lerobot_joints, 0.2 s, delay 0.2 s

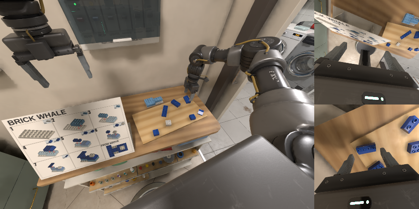R joints 100 49 -119 79 -70 11 42, 557 -467 66, 0 0 -100, -98 20 0, 77. L joints 156 -1 -146 96 -27 61 -172, 497 101 402, 0 0 -100, 0 -100 0, 110. Torso joints 744. Head -24 48. Camera 122 -33 598, 61 -27 -74, -41 -91 0
{"right_j1.pos": 100.0, "right_j2.pos": 48.9, "right_j3.pos": -118.7, "right_j4.pos": 79.0, "right_j5.pos": -70.3, "right_j6.pos": 10.5, "right_j7.pos": 42.0, "right_grip.pos": 70, "left_j1.pos": 155.6, "left_j2.pos": -0.5, "left_j3.pos": -146.4, "left_j4.pos": 95.7, "left_j5.pos": -26.9, "left_j6.pos": 60.7, "left_j7.pos": -172.5, "left_grip.pos": 100, "t1.pos": 743.9, "pan.pos": -24.0, "tilt.pos": 47.7}

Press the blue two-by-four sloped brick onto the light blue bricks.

{"right_j1.pos": 98.5, "right_j2.pos": 48.7, "right_j3.pos": -118.6, "right_j4.pos": 78.5, "right_j5.pos": -69.1, "right_j6.pos": 9.9, "right_j7.pos": 41.9, "right_grip.pos": 70, "left_j1.pos": 155.6, "left_j2.pos": -0.5, "left_j3.pos": -146.4, "left_j4.pos": 95.8, "left_j5.pos": -26.9, "left_j6.pos": 60.5, "left_j7.pos": -172.5, "left_grip.pos": 100, "t1.pos": 744.4, "pan.pos": -23.9, "tilt.pos": 47.8}
